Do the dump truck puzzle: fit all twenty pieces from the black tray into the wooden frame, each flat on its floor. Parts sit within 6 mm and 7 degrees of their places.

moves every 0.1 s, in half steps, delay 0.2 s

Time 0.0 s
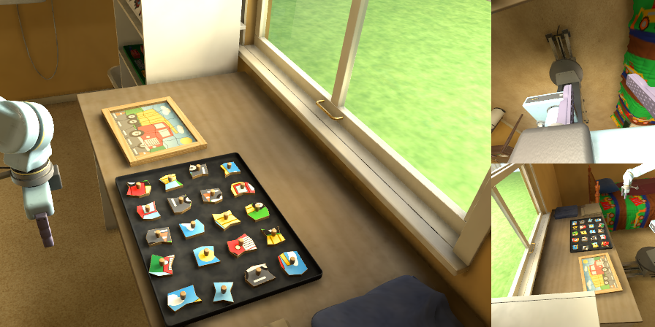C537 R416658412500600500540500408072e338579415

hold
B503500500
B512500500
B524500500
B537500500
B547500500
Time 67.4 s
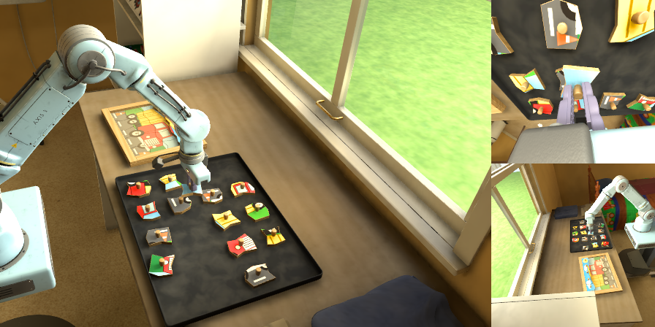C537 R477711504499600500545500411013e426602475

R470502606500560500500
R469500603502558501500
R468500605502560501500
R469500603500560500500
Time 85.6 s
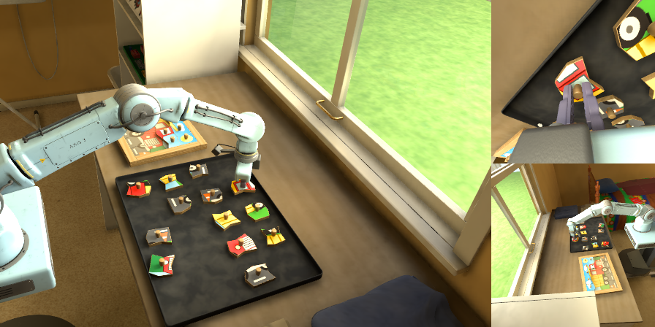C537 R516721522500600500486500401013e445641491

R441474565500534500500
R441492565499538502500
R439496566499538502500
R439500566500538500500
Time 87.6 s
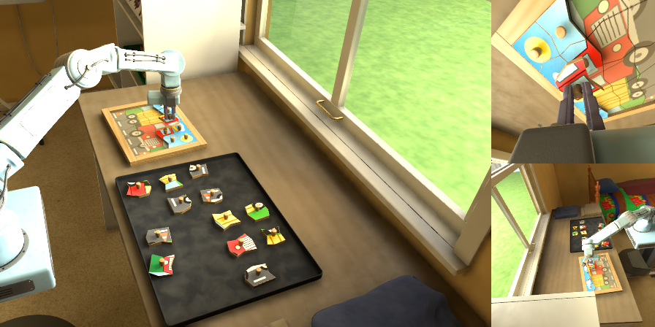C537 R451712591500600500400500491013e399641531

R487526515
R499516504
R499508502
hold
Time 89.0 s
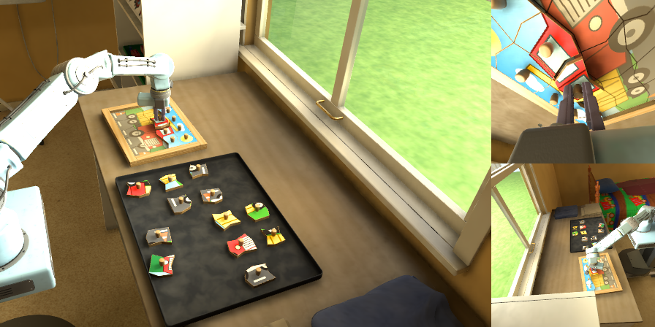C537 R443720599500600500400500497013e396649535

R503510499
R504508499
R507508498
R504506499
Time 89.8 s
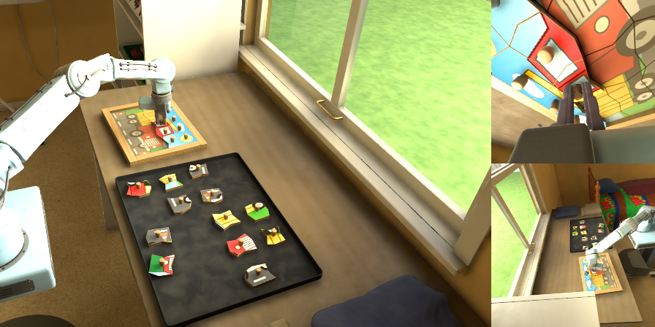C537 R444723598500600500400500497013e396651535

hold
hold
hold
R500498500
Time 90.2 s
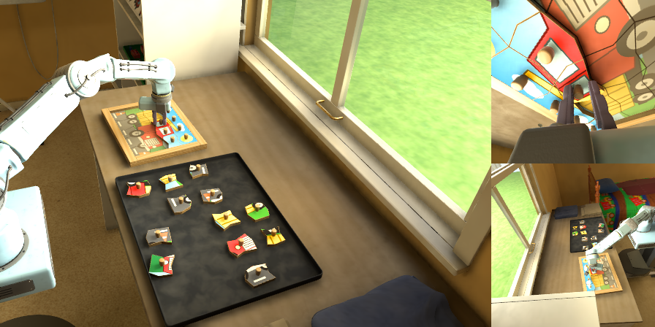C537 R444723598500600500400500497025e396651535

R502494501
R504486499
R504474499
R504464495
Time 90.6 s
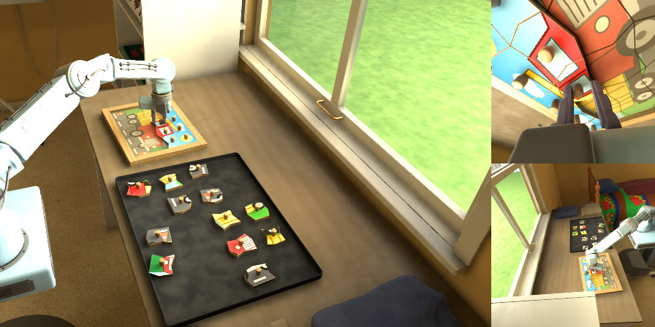C537 R444722598500600500400500497025e397651535

R516458471
R530456445
R542466423498502499500
R547484412496502499500
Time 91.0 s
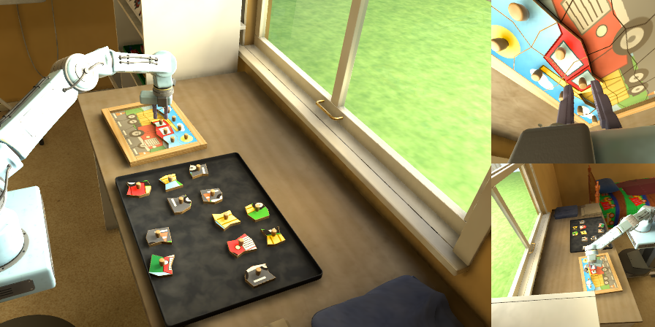C537 R448713592501600500400501497025e397641532

R550496409496502501500
R550498409496502501500
R550500409494502500500
R550500409
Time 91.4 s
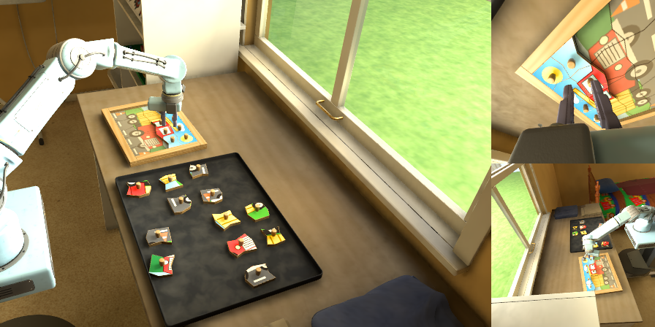C537 R457711575501600498400501498025e398631527

R550500409496502501500
R550500409496502501500
R550500409496502499500
R553500408496502499500
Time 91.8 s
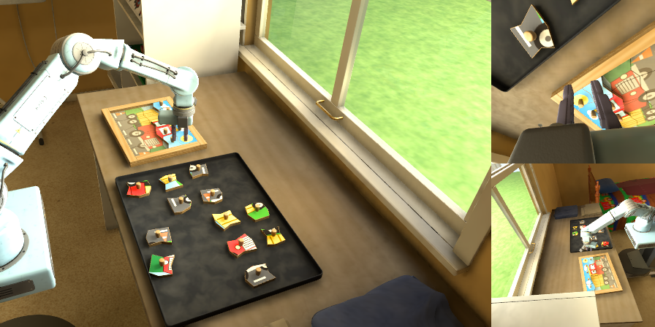C537 R468711555500600495400500499025e404625520

R550500409494502500500
R550500409
R551498407496502501500
R553500408496502501500
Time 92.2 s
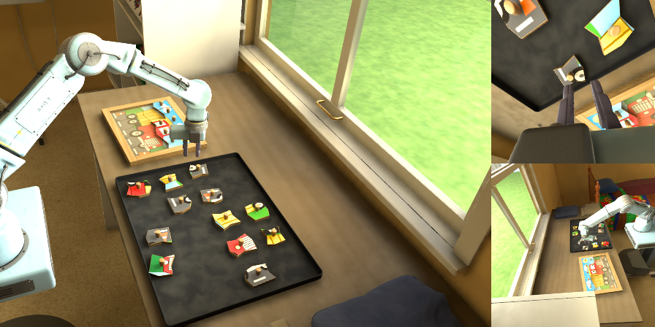C537 R479711535501600491400501500025e411621514

R550502411496502501500
R550500409496502499500
R550500409496502499500
R550502409496502501500
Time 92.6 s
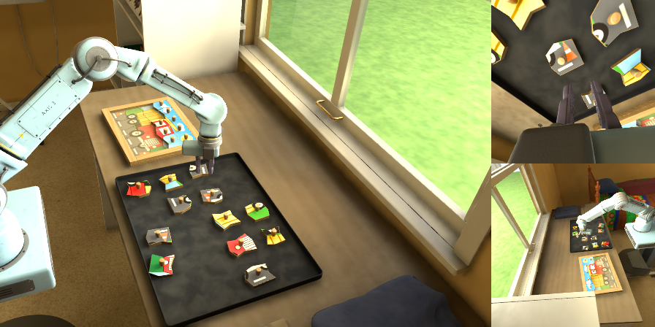C537 R491711515500599488400500502025e420620506

R552506410496502501500
R549512413
R539522431498500499500
R529532448498500499500
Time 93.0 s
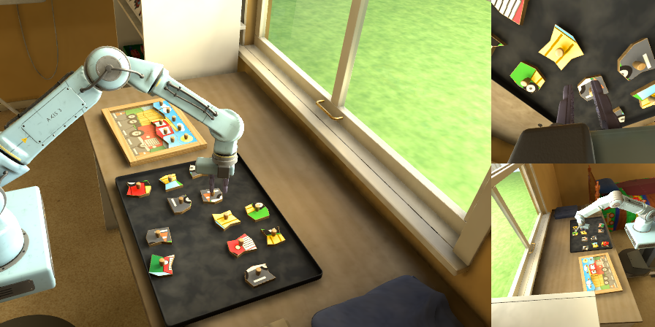C537 R503712493500599486400500503025e431622495

R517534472
R506528487
R501516498
hold
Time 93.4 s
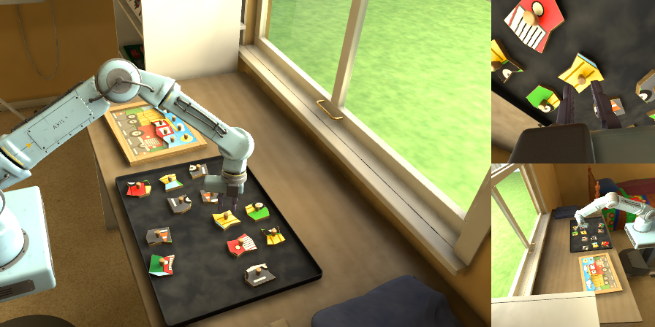C537 R507718485500599485400500503025e436625492

hold
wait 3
R496504499
R492510498
R494518498
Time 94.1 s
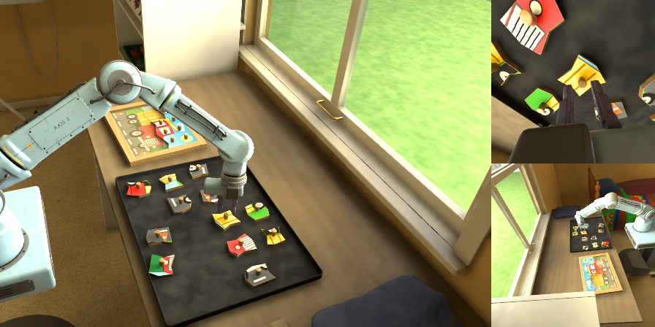C537 R507720485500599485400500503025e437627492

R498524499
R498520499
R496514501
hold
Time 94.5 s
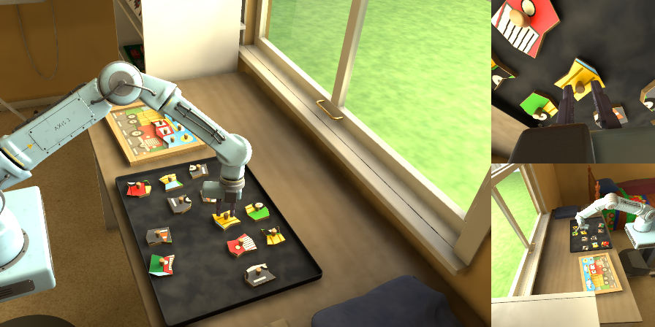C537 R506723485500599485400500503025e437628493

hold
hold
R500500500500500500485
hold
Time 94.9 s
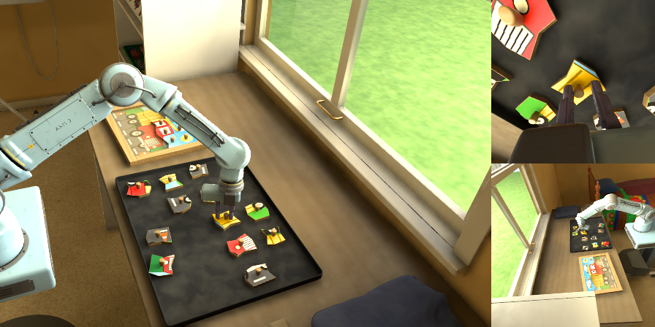C537 R506725485500599485400500503025e437628493

hold
hold
hold
R500500500499500502496
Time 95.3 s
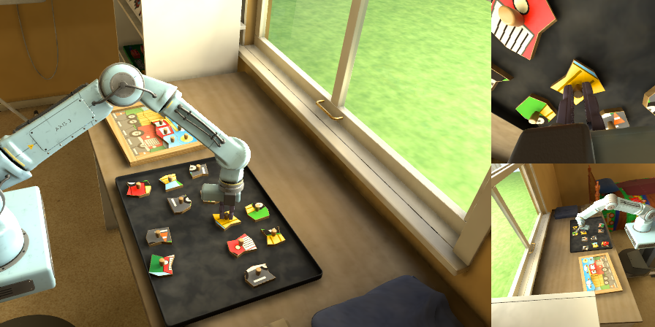C537 R506725485500599485400500503013e437628493

hold
hold
R500482500
R497462503
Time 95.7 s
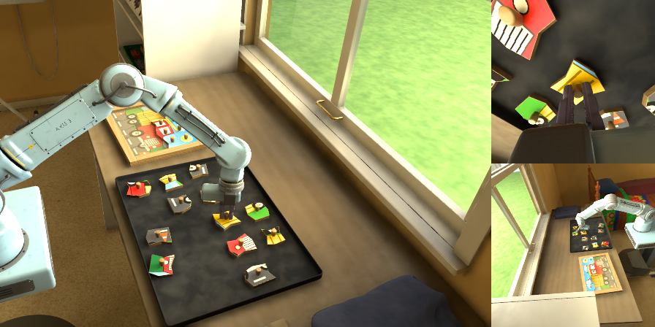C537 R505725485499599484400500503013e438629493

R486446525501492498500
R474442548498478499500
R463456570498460499500
R456476583500444500500
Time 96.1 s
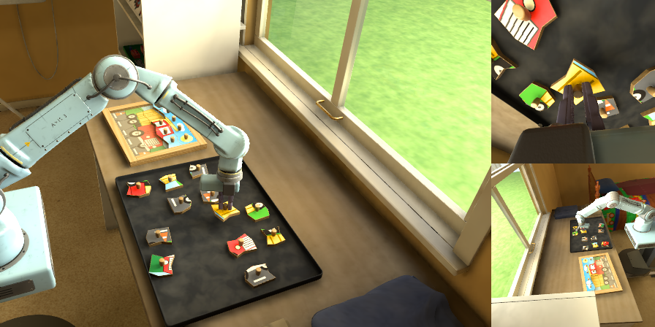C537 R503716489501599485400500498013e434624494

R452488590500436500500
R452496592500434500500
R452500590500434500500
R452500590500434500500
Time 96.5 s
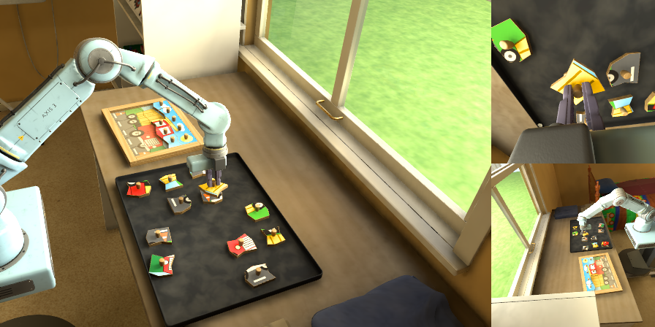C537 R494711507507599486410500457013e424616498

R448500588500434500500
R450500589502434501500
R451498587502434501500
R451500587500436500500
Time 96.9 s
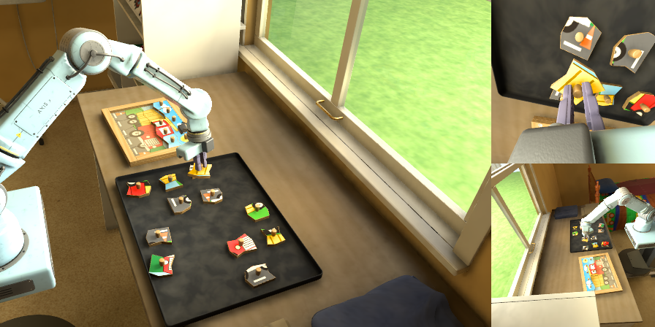C537 R483711526513599491442500419013e417613502

R449500587500434500500
R450500585500434500500
R452500583500436500500
R450500585500436500500
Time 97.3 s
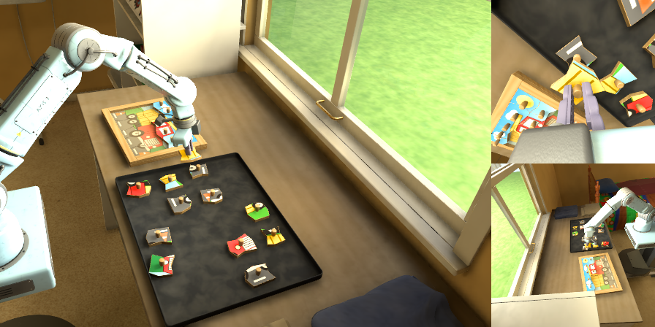C537 R472711546515599498489500401013e412612505

R449500586502434501500
R450500585502434501500
R450500583500434500500
R448500584500434500500
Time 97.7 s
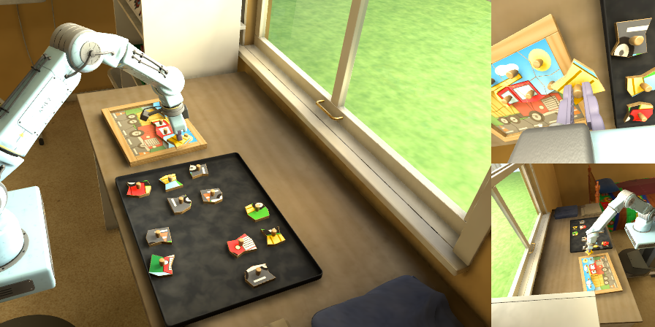C537 R461711564514599506538500407013e410614508

R450500585500434500500
R450500583502434501500
R451500581502436501500
R450500583500436500500
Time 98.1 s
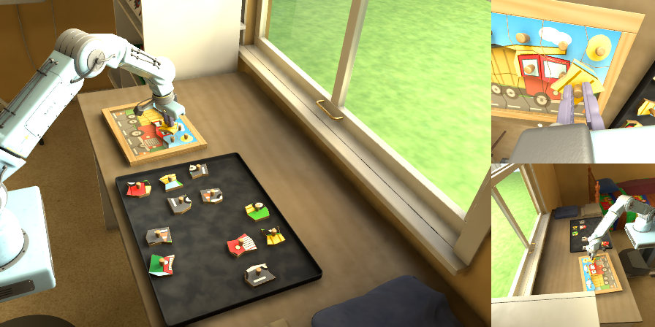C537 R450711583509599512578500437013e410620513

R449504586500436500500
R451510585502442501500
R460518573502462501500
R466526558500480500500
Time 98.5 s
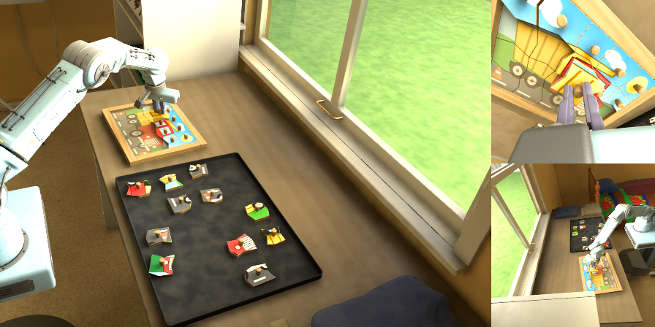C537 R439712601502599515598501480013e410631521

R481528534
R493526515
R499516504
R499508502
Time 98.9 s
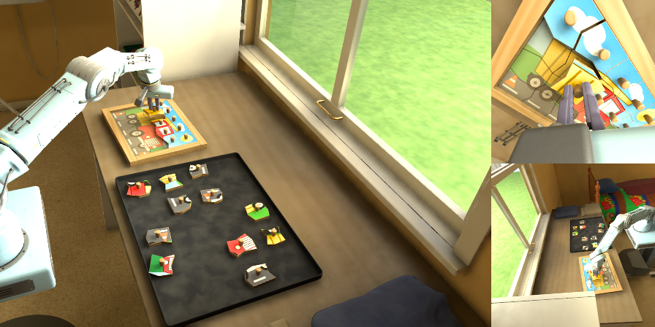C537 R433717611500599515600501494013e406645529

hold
hold
hold
R499500502
R498502506503500499500
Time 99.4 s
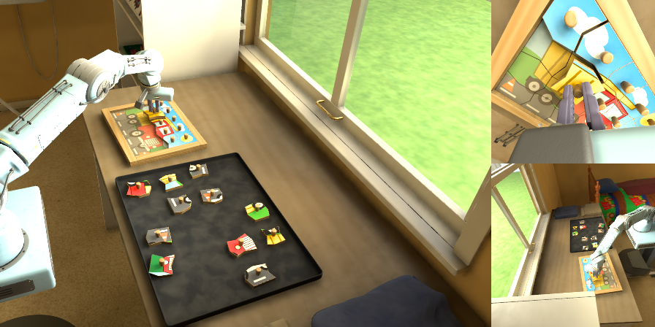C537 R433719612500599515600501494013e406647530

R497504510
R498506508
R501508503
R502508501
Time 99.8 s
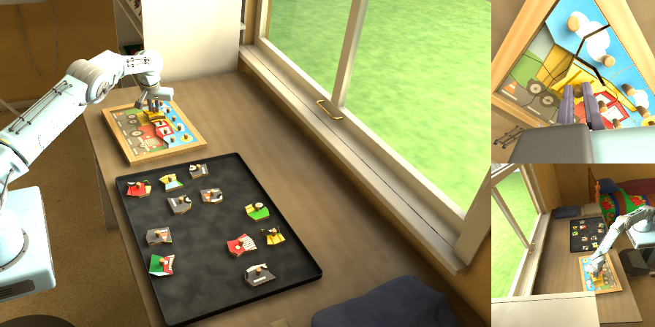C537 R433719613501599516600500494013e406648530

R500508500
R503510499
R507508498
R507508498
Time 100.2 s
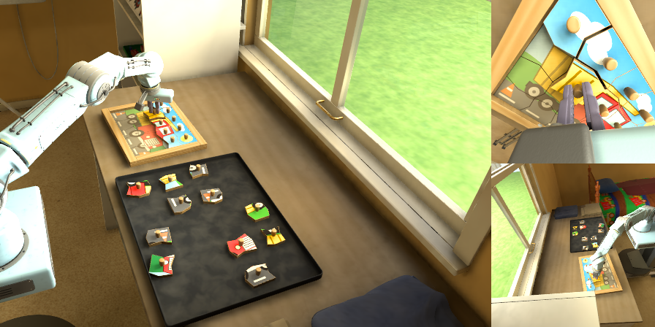C537 R433721613501599516600500494013e406650531

R503506499
R500504500
hold
hold
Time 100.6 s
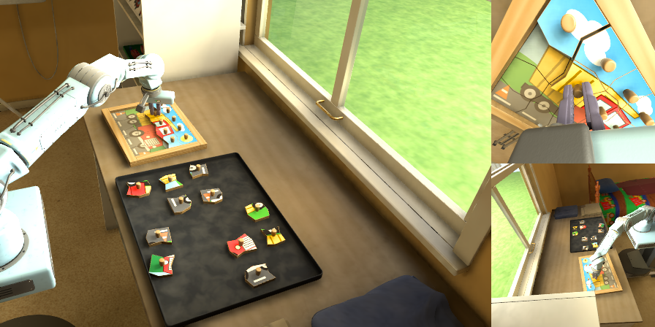C537 R434723613501599516600500494013e406651530

R500502500500500500512
hold
R500500500
hold
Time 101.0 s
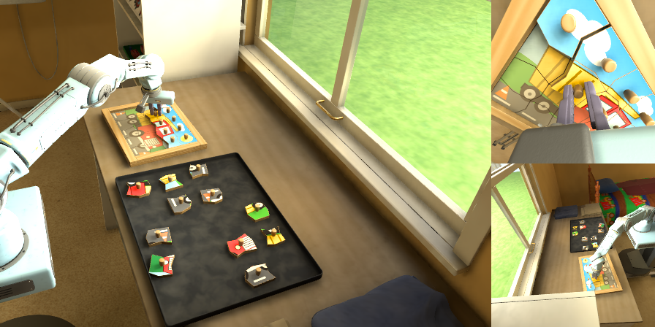C537 R434723613501599516600500494021e406651531

R500498500
R498494499
R496486499
R498474499
R501462492
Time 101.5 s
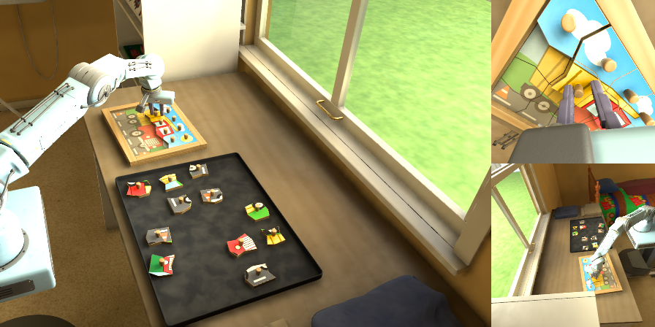C537 R434722613501599516600500494025e406649530

R510456461496498499500
R519458428492498499500
R527472404485496501500
R529488392479494501500
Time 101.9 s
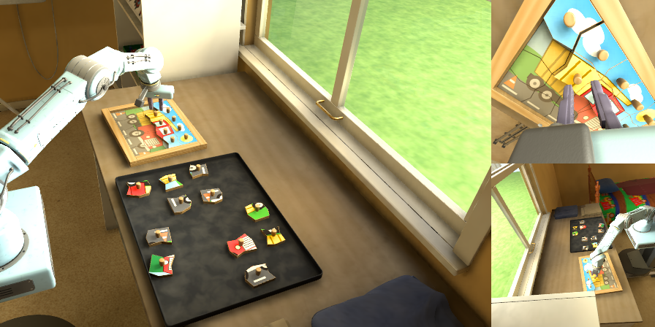C537 R434715609501599515600500494025e407642528

R530496388477494501500
R530498388475494500500
R530500388475494500500
R532502388475496500500
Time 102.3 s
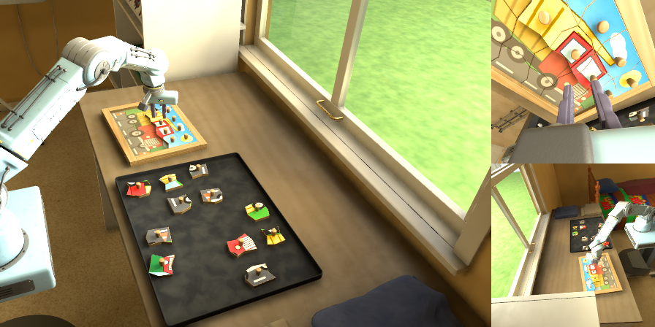C537 R440711587500600502600500498025e411626517

R530500388475496500500
R529502390473494500500
R532500386473494500500
R532500388475494498500
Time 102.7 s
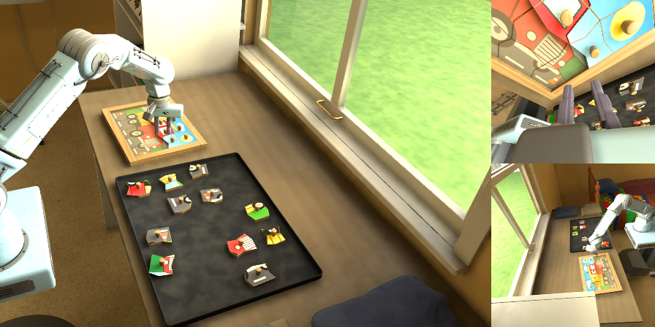C537 R447711563500599484600500501025e414618509

R529504390477494499500
R528510393477494499500
R526520412485496500500
R520528433492498499500
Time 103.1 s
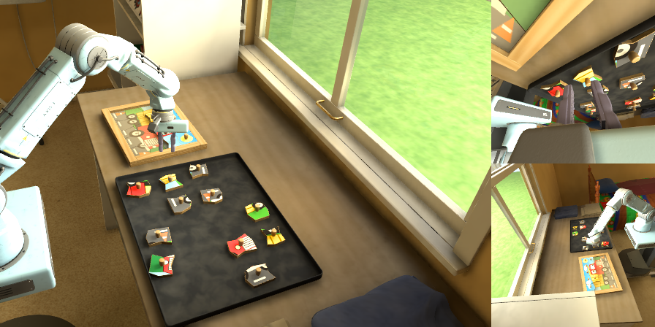C537 R453711538502594466600500506025e416612503

R511530459
R505528485
R501518496
hold
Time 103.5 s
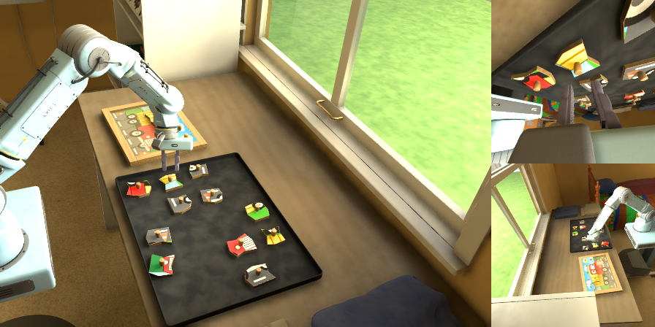C537 R457717523503591459600500508025e419612499

hold
hold
R499504504503500499500
R500512506
R501520504
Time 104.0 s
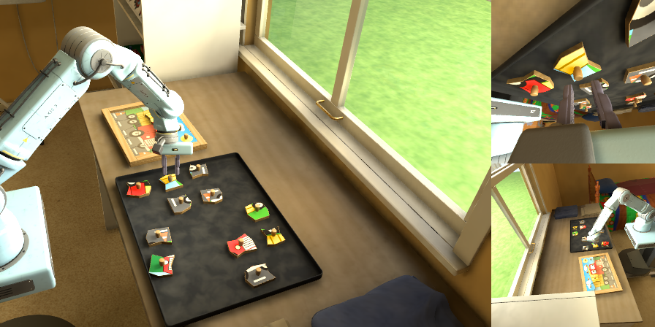C537 R458719522503591459600500508025e419613500

R501524503
R502518501
R504514501
hold
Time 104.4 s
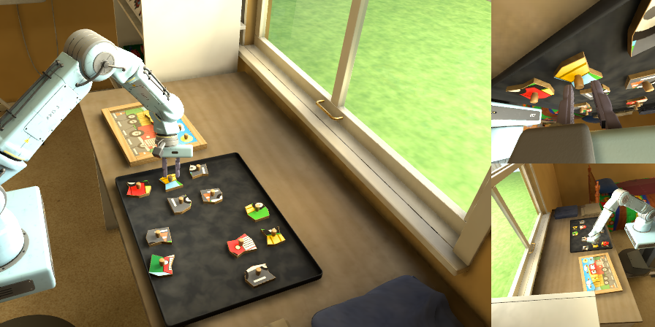C537 R458723523503591460600500508025e420615501

hold
hold
hold
R500500500500500500485
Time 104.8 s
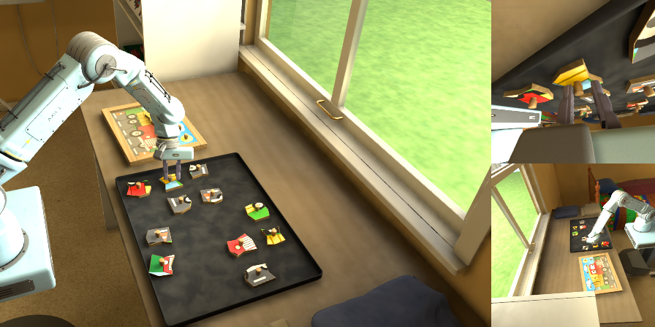C537 R458724523503591460600500507025e421616502

hold
hold
hold
hold
R500500500500500500496
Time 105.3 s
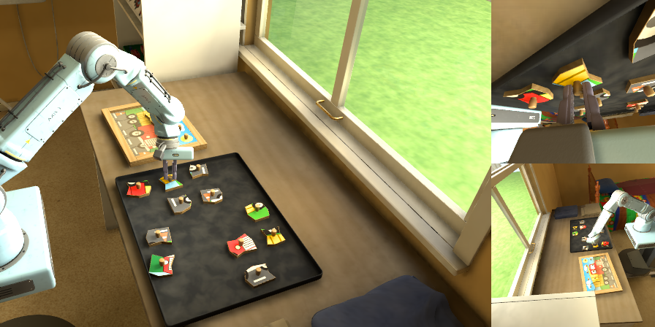C537 R458724523503591460600500507013e421616502

hold
hold
R500482500
R498462506500502500500
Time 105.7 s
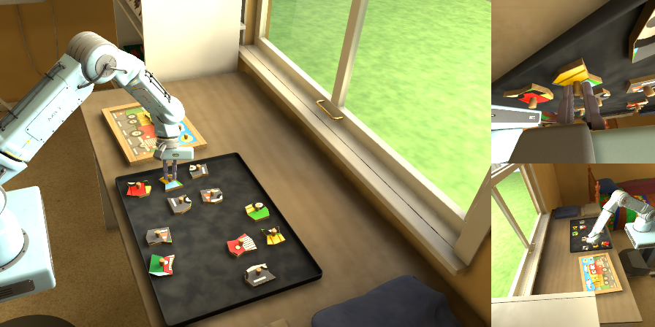C537 R458724523503591460600500507013e421616502

R489446526500512500500
R483444551500526500500
R479458565500544500500
R478476569499558502500
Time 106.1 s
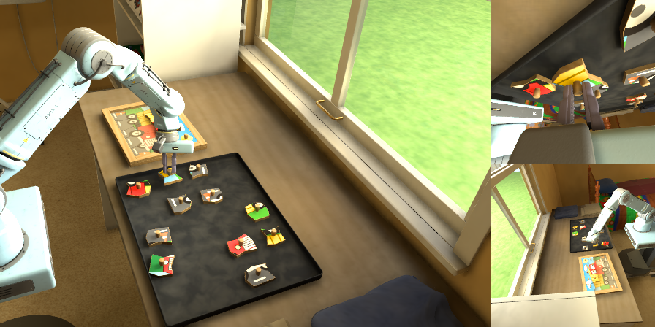C537 R457717526502592460600499504013e419613501

R480490569499564502500
R480496569500566500500
R480500569500566500500
R480500567500566500500
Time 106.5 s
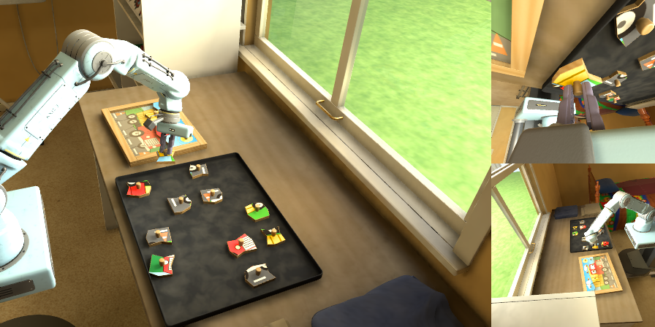C537 R453711540486591462593500464013e417618506

R482502568500568500500
R482502568502566501500
R482500568502564501500
R483498566500566500500
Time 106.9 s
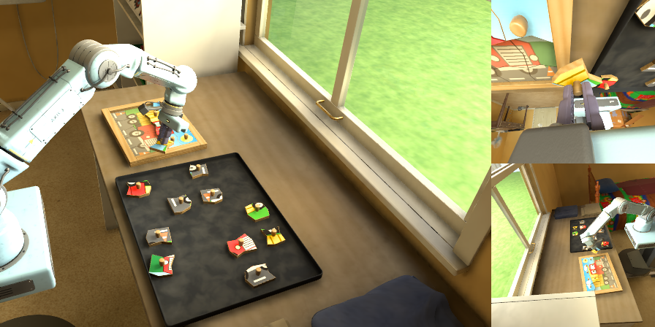C537 R448711555470592473564499423013e418626512

R480500567499566502500
R482502568502566501500
R485500565502566501500
R483500566500566500500
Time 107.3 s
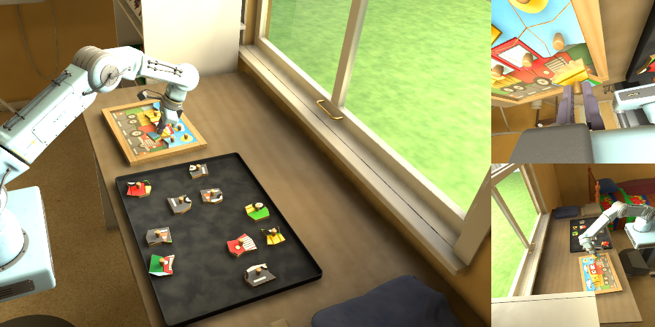C537 R444711570460591491520499402013e417631516

R483500566500566500500
R484500564500566500500
R486498563501568498500
R484500562501566498500
